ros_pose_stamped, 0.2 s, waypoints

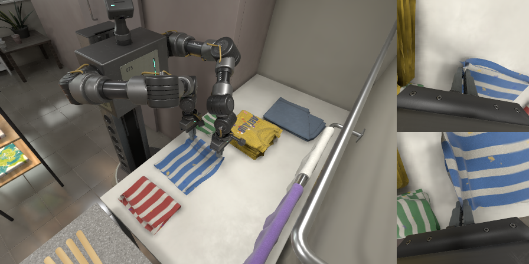R 406 28 880, 16 -1 -99, -7 -100 0, 4. L 568 18 878, 0 0 -100, -7 -100 0, 6. Base. Camera 821 -550 1649, -39 58 -72, 81 59 4
right_pose: {position: {x: 0.4058, y: 0.0277, z: 0.8799}, orientation: {x: 0.996, y: -0.036, z: 0.079, w: 0.003}}
right_gripper: {position: 0.0041}
left_pose: {position: {x: 0.5677, y: 0.0177, z: 0.8779}, orientation: {x: 0.999, y: -0.034, z: -0.001, w: 0.001}}
left_gripper: {position: 0.0056}
base: {forward: 0.0000, left: 0.0000, turn_left: 0.000}

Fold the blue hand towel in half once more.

right_pose: {position: {x: 0.4030, y: 0.0122, z: 0.9037}, orientation: {x: 0.996, y: -0.040, z: 0.079, w: 0.003}}
right_gripper: {position: 0.0067}
left_pose: {position: {x: 0.5642, y: 0.0000, z: 0.9017}, orientation: {x: 0.999, y: -0.038, z: -0.001, w: 0.001}}
left_gripper: {position: 0.0046}
